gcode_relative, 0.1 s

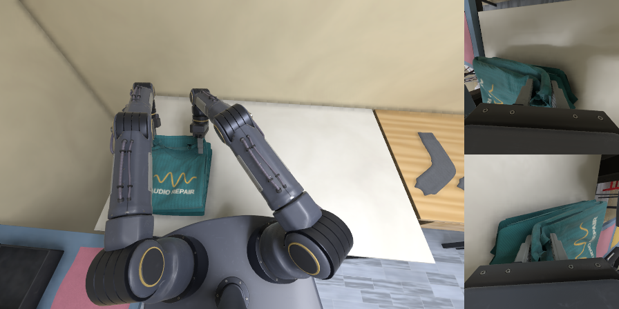R 505 68 88, -56 12 -82, -80 17 58, 32. L 570 288 88, -53 11 -84, 82 -17 -54, 32. Base. Camera 43 -8 784, 51 -7 -86, -13 -99 0

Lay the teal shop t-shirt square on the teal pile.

T1 G91 G1 X0.0 Y-5.9 Z0.0
T2 G91 G1 X1.3 Y6.6 Z0.9 A-0.1 B-0.3 C0.0 S32.5
